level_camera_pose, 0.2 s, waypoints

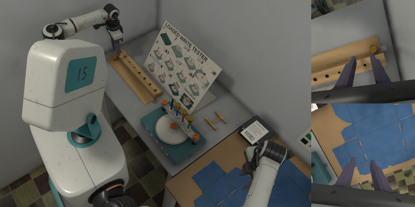R 347 956 305, 0 100 1, 11 1 -99, 40. L -196 1070 1068, -1 100 -1, -45 0 89, 38. Base. Camera 1997, 2 83 56, 100 -2 0
R587739326500600501511501401040 L451768517499600499455500589038 B500500500

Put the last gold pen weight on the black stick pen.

L447774523499600500444500583038
